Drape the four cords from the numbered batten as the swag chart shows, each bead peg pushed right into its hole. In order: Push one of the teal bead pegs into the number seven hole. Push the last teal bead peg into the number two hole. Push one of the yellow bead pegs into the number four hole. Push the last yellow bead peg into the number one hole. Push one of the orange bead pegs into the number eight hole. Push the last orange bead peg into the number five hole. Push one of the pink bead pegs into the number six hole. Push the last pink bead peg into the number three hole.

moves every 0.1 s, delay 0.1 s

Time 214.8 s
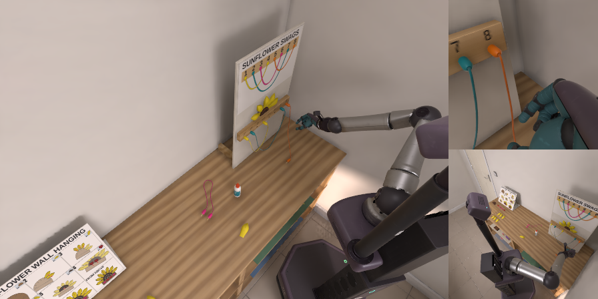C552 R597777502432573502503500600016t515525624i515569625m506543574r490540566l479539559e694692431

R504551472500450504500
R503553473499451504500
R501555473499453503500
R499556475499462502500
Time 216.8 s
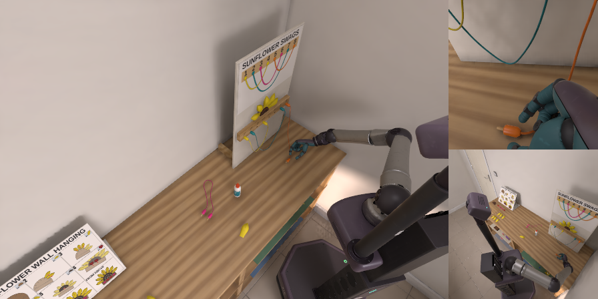C552 R596815484450569448428500569016t515525624i515569625m506543574r490540566l479539560e686727440

R485520494
R492518496
R497513498
R499508499
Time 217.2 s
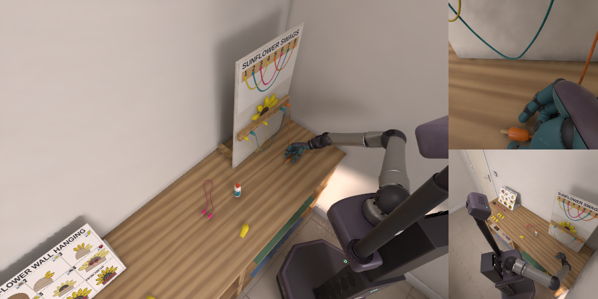C552 R591821482450569448429501570016t515525624i515569625m506543574r490540566l479539560e684732441

hold
hold
R500502498i499500500
hold
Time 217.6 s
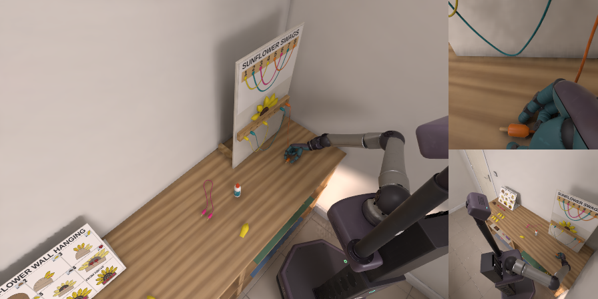C552 R591822482449569448429501570016t516525624i516568625m506543574r490540566l479539560e683732441

hold
Rt498501500
Rt498503500i499498500
Rt499505500i500496500
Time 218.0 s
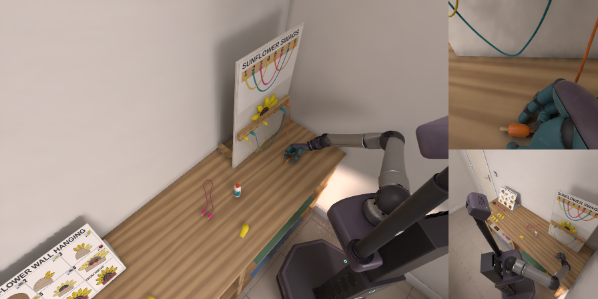C552 R591822482449569448429500570016t516525625i515568625m506543574r490540566l479539560e684732441

Rt499506500i500495500
Rt499506500i500495500
R501502498t499505500i500494500
Rt499505500i500493500
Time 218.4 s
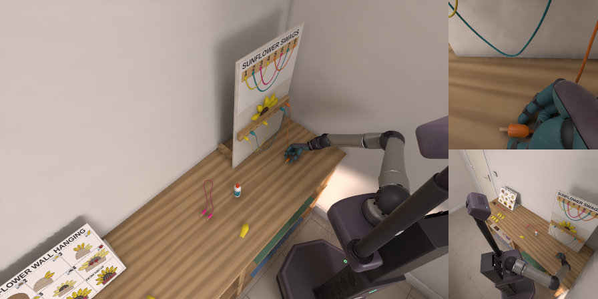C552 R590822483449569449429500570009t516531625i516566626m506543574r490540566l479539560e684732441

Rt499506499i500492499
R501501497t499506499i501491499
R501500498t499502499i500495499
R501494498t500506498i501491497m500500499r500500499l500500499
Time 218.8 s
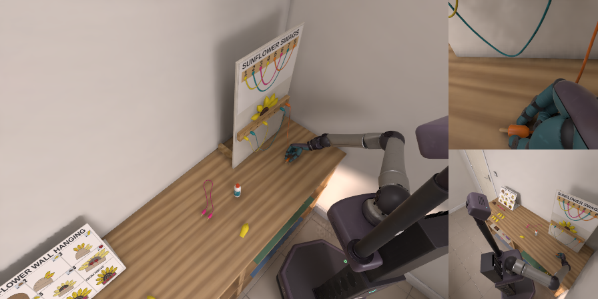C552 R590822483449569449429500570003t516534625i516562627m506543574r490540566l479539560e684732441

R501485498t500509497i501488496m500500497r500500497l500500497
R500474498t500509498i501490497l501500497
R500465499t500507498i501493498m500500497r500500497
R500469499m500500497r500500497l500501498
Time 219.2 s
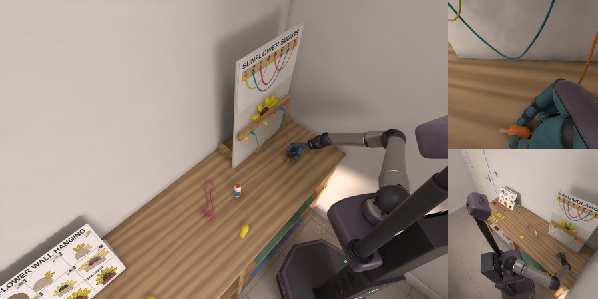C552 R591818482450569448429500570003t515533625i516560626m507543571r490540564l479539557e685727441

R500479499
Rr500501498
R500496499
hold
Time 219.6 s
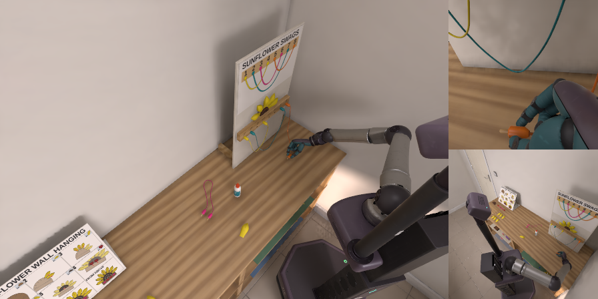C552 R591811482450569448429501570003t515533625i516560626m507543569r490540561l478540555e686723441

hold
hold
hold
hold
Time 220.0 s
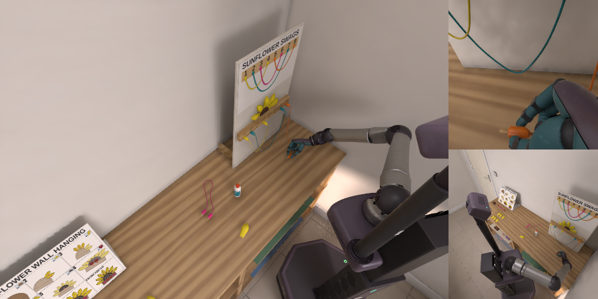C552 R591811482450569448429501570003t515533625i516560626m507543569r491541561l478540555e686723441

hold
hold
hold
hold
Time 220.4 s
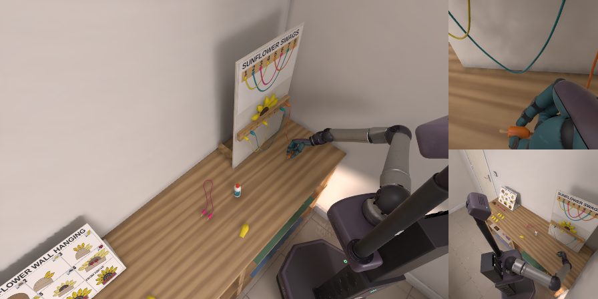C552 R591811482450569448429501570003t515533625i516560626m507543569r491541561l478540555e686723441

hold
R502486497
R503471495500501500500
R505454492501508500500
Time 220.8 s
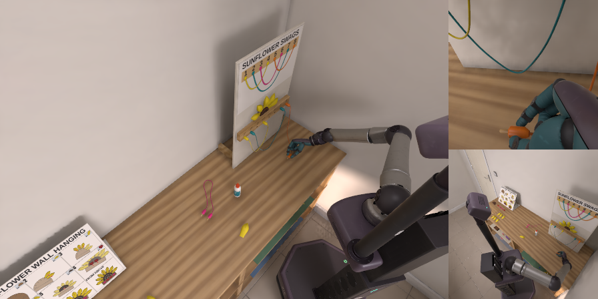C552 R591809482450569448429501570003t515533625i516560626m507543569r491541561l478540555e687721440

R507444489501517500500
R507440487500529500500
R506440486500538501500
R505443485500544501500
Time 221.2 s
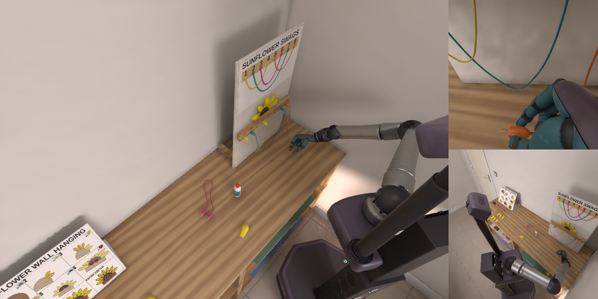C552 R592793480441570460444500583003t515533625i516560626m507543569r491541561l478540555e697706432

R503445485500547500500
R500446485500549500500
R496447486499549500500
R490448489500549500500
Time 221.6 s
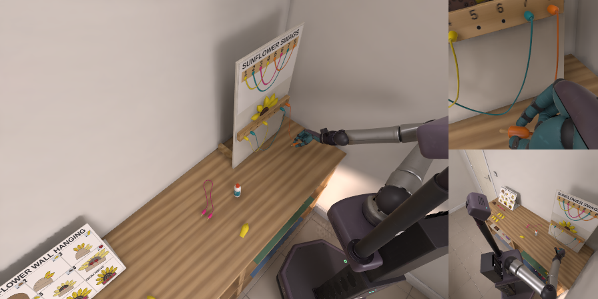C552 R592776477428569493491500600003t515533625i516560626m507543569r491541561l478540555e705698424

R484451493500549500500e456480526
R475457501500549500500e431484540
R466465510500549500500e411491547
R457475522500547499500e395502548
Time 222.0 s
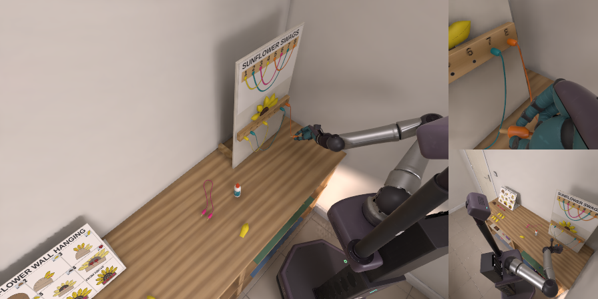C552 R587761478434569530542501591003t515533625i516560626m507543569r491541561l478540555e689692434

R450484531501543499500
R449492535501532499500
R452498536
R460500534500509500500
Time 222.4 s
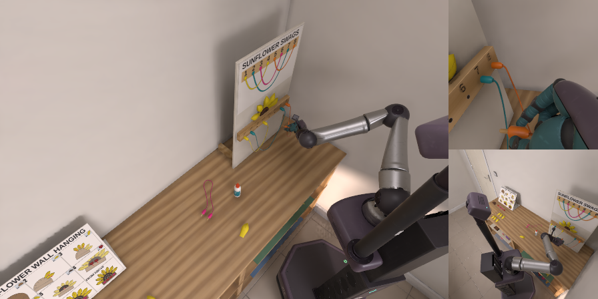C552 R574756488453569554576500566003t515533625i516560626m507543569r491541561l478540555e659695444

R469501529
R480500520
hold
hold
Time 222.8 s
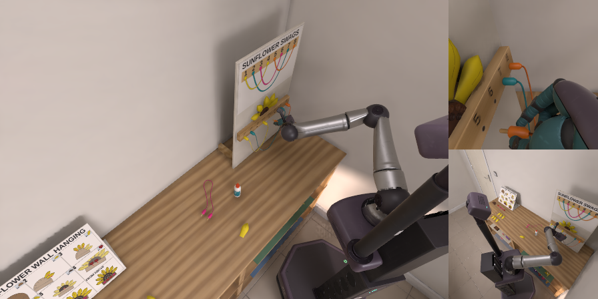C552 R564757497456569557579500562003t515533625i516560626m507543569r491541561l478540555e650697446

hold
hold
hold
hold
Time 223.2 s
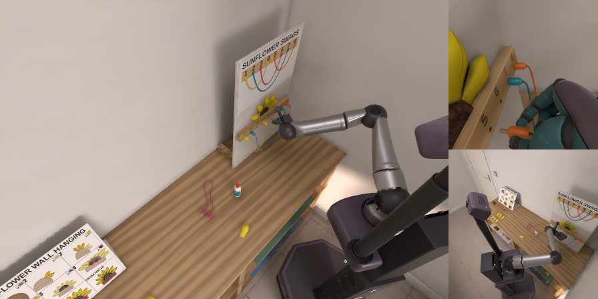C552 R563757497455569557579500562003t515533625i516560626m507543569r491541561l478540555e650698446

hold
R502500499
hold
hold
hold
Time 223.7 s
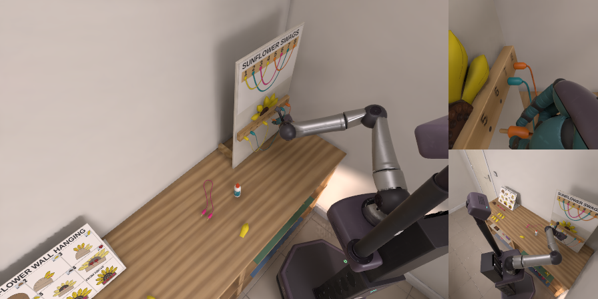C552 R563757497455569557579500562003t515533625i516560626m507543569r491541561l478540555e650698446

hold
R499497502
R497496504500499499500
R495496506
R494497507
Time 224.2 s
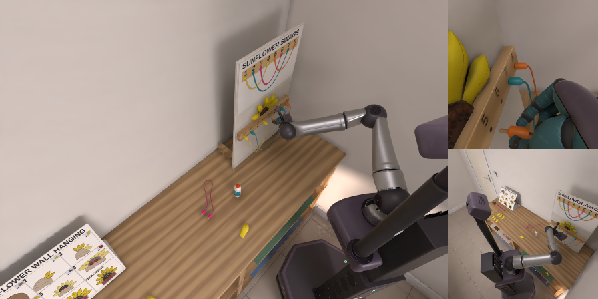C552 R563756498455570556578500562003t515533625i516560626m507543569r491541561l478540555e649697446

R494498507e495505501
R495499506
R497499504
R499499501
